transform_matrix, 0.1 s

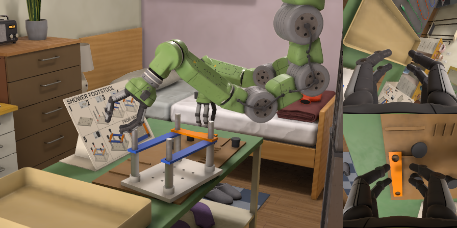R 448 -369 88, -5 2 -100, 21 98 1, 40, tips 19 -28 146, 18 28 147, -18 28 147, -18 -29 146. L 565 427 318, 58 28 -77, 73 24 64, 35, tips 18 26 147, 18 -26 147, -18 -26 146, -18 25 146. Base. Camera 74 1671 741, 24 -93 -29, -97 -26 1
right matrix: -0.976 0.213 -0.048 0.448 0.212 0.977 0.020 -0.369 0.051 0.009 -0.999 0.088; gripper: 0.040; thumb: 0.019 -0.028 0.146; index: 0.018 0.028 0.147; middle: -0.018 0.028 0.147; ring: -0.018 -0.029 0.146
left matrix: -0.367 0.728 0.579 0.565 0.928 0.245 0.280 0.427 0.062 0.640 -0.766 0.318; gripper: 0.035; thumb: 0.018 0.026 0.147; index: 0.018 -0.026 0.147; middle: -0.018 -0.026 0.146; ring: -0.018 0.025 0.146
base: 0.000 0.000 0.000

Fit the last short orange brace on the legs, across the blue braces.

right matrix: -0.979 0.201 -0.046 0.451 0.201 0.980 0.010 -0.387 0.047 0.001 -0.999 0.082; index: 0.018 0.028 0.146
left matrix: -0.367 0.728 0.578 0.564 0.928 0.245 0.280 0.427 0.062 0.640 -0.766 0.318; index: 0.018 -0.026 0.146; middle: -0.018 -0.026 0.147; ring: -0.018 0.025 0.147
